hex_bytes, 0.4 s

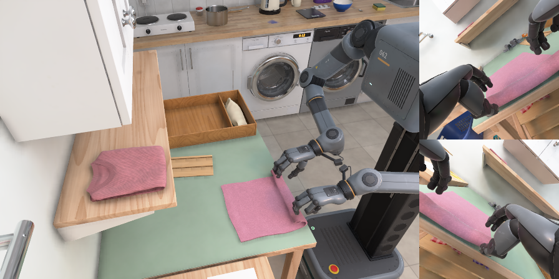R 248 831 770, -44 89 -12, -88 -45 -16, 42, tips 16 18 123, 26 76 125, 6 76 125, -13 41 67. L 280 831 607, -45 89 -5, 88 45 17, 42, tips 17 -18 123, 26 -76 125, 6 -76 125, -13 -40 66. Base. Camera 1699, -3 64 77, 100 5 0

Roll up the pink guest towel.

7EA7898967AE7F67D78B27FF7F680D80280C80080080C8018008008008068788A684A8157FB8C18008008008027F48008007F4801800800800800800800
